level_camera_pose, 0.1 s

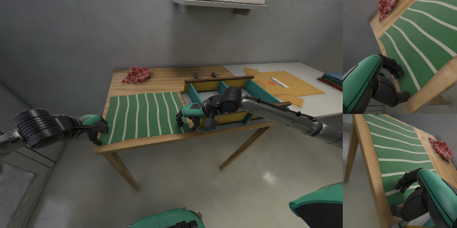R 89 396 304, 0 100 0, -84 0 54, 36, tips 15 21 124, 24 72 125, 7 72 125, -10 40 66, -22 39 59. L -250 400 244, 0 100 0, 8 0 -100, 37, tips 15 -21 125, 23 -73 126, 6 -72 125, -10 -40 66, -21 -39 60. Base. Head -14 33. Camera 1197, 4 73 69, 100 -6 0
R522599326500600500416500554036t500500500i500500500m500500500r500500500l500500500 L438600311500600500508500400037t500500500i500500500m500500500r500500500l500500500 B500500500 E500500

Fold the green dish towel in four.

R522602326500600500416499555036r500501500l501500500 L438603311500600500508500400037m500499500 E501500
